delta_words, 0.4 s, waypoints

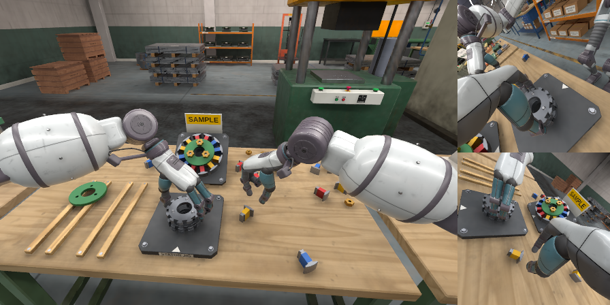R 83 445 475, 0 100 0, -72 0 69, 14, tips 21 34 153, 23 82 155, 8 55 93. L -127 453 431, 1 100 -1, -94 1 34, 94, tips 22 0 154, 30 -115 155, 6 -115 154. Base. Head 4 32. Camera 519, 0 53 85, 100 0 0

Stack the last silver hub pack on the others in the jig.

R right 0 close 1t500500500i500500500m500500500 L down 13 near 1 tipaway 0 close 15t501461498i499524500m500513499 B500500500
